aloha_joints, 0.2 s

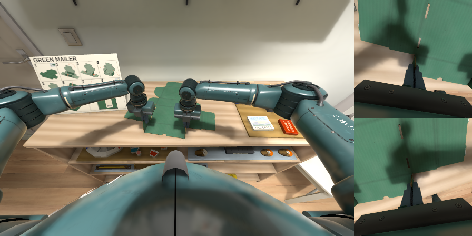R joints 78 21 -94 90 79 -83 80, 457 -50 49, 0 -2 -100, -16 -99 2, 3. L joints 78 35 -92 90 80 -81 46, 490 156 46, 0 0 -100, -18 -98 0, 2. Torso joints 439. Base. Head -1 49. Camera 107 -1 513, 65 -1 -76, -1 -100 0
[1.355, 0.612, -1.612, 1.574, 1.392, -1.408, 0.795, 0.02, 1.368, 0.361, -1.643, 1.573, 1.378, -1.447, 1.390, 0.03, 0.439, 0.000, 0.000, 0.000, -0.009, 0.864]

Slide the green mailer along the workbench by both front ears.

[1.364, 0.612, -1.619, 1.597, 1.393, -1.413, 0.822, 0.04, 1.371, 0.374, -1.643, 1.595, 1.378, -1.449, 1.388, 0.05, 0.439, 0.000, 0.000, 0.000, -0.009, 0.864]
